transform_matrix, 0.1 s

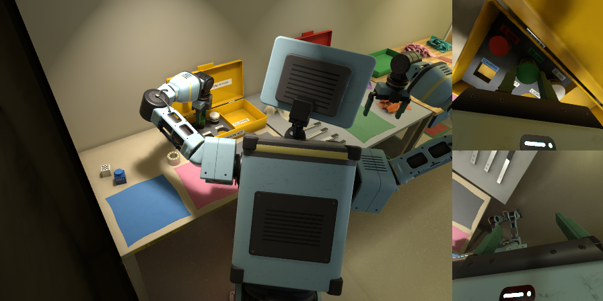R 359 -345 1111, 0 0 -100, 0 -100 0, 110. L 542 388 880, 3 8 -100, 92 -38 -1, 43. Base. Camera -641 172 1742, 74 5 -67, 10 -99 4
right matrix: 1.000 0.000 0.001 0.359 0.000 -1.000 0.000 -0.345 0.001 0.000 -1.000 1.111; gripper: 0.110
left matrix: 0.380 0.925 0.028 0.542 0.921 -0.381 0.082 0.388 0.086 -0.005 -0.996 0.880; gripper: 0.043
base: 0.000 0.000 0.000

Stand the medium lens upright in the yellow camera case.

right matrix: 1.000 0.000 0.001 0.359 0.000 -1.000 0.000 -0.346 0.001 0.000 -1.000 1.111
left matrix: 0.380 0.925 0.028 0.542 0.921 -0.381 0.080 0.387 0.085 -0.005 -0.996 0.873; gripper: 0.033
